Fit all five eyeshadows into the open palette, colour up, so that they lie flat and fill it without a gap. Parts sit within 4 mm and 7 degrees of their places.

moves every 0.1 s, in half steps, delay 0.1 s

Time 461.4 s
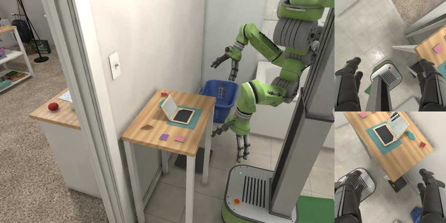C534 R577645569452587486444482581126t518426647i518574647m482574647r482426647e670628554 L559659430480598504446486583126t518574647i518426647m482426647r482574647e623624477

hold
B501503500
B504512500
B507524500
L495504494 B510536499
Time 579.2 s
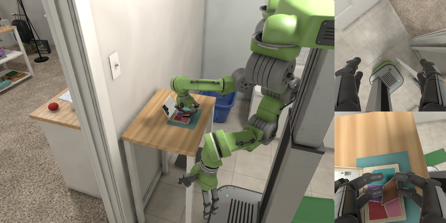C534 R527687533521589541589500454020t518480629i518516628m482523630r482478630e591630513 L523674382480598504447486583126t518574647i518426647m482426647r482574647e588640430

R516504501
R513506501
R507508500
R503508500
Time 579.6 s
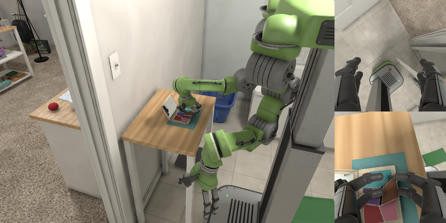C534 R529688533521589540588500453020t518480629i518516628m482523630r482478630e592631513 L523674382480598504447486583126t518574647i518426647m482426647r482574647e588640430

R503506500
R502502499
R500500500
R497498500
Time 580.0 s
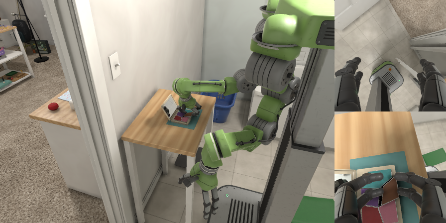C534 R529689533522589540588500453020t518480629i518516628m482523630r482478630e592631513 L523674382480598504447486583126t518574647i518426647m482426647r482574647e588640430

R496498501
R493498500
R493500500
R494500499
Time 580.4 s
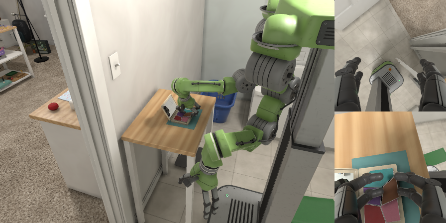C534 R527689533522589540588500453020t518480629i518516628m482523630r482478630e591631513 L523674382480598504447486583126t518574647i518426647m482426647r482574647e588640430

hold
R499498498500500500500
R500500500
R500502500
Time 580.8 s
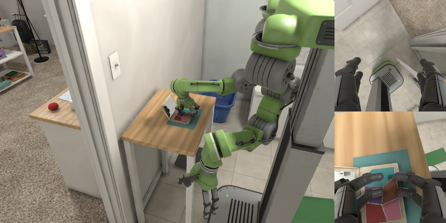C534 R526689533522589540588500453020t518480629i518516628m482523630r482478630e590631513 L523674382480598504447486583126t518574647i518426647m482426647r482574647e588640430

R503504500
hold
R502502499
hold
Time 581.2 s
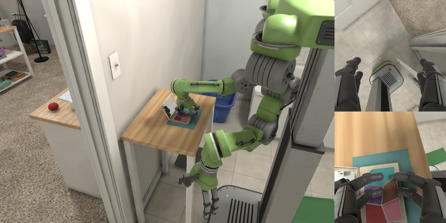C534 R526690533522589540588500453020t518480629i518516628m482523630r482478630e590631513 L523674382480598504447486583126t518574647i518426647m482426647r482574647e588640430

Rr500506498
hold
hold
hold
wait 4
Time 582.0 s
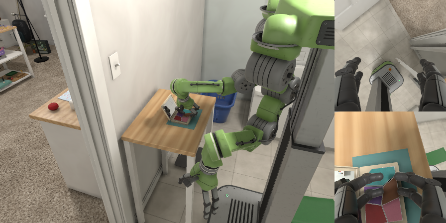C534 R526690533522589540588500453020t518480629i518516628m482523631r482478630e590631513 L523674382480598504447486583126t518574647i518426647m482426647r482574647e588640430

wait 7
Ri500501500
Rt500498500i500504501m500498499r500502499
Rt500495501i500508502m500502500r500498500
Rt500495501i500509502m500503500r500496500
Rm500504500r500496501
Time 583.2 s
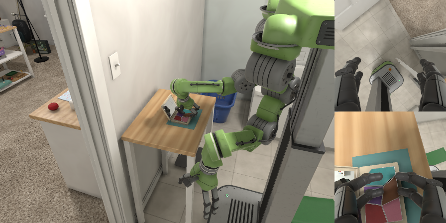C534 R526690533522589540588500453028t518476630i518521630m482523630r482477630e590631513 L523674382480598504447486583126t518574647i518426647m482426647r482574647e588640430

Rm500502500r500496501
hold
Rr500497502
Rr500497502
Rr500497502
R501500502
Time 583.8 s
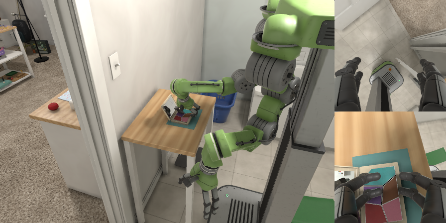C534 R526690533522589540588500453035t518474630i518525631m482526631r482474630e590631513 L523674382480598504447486583126t518574647i518426647m482426647r482574647e588640430

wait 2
R505490504t500495500i500505500m500505500r500492501
R510478510t500491504i500511506m500510506r500484507
R519464523503496500500t500488510i500516513m500515513r500486511
R529454533504490499500t500485515i500511513m500511513r500491512
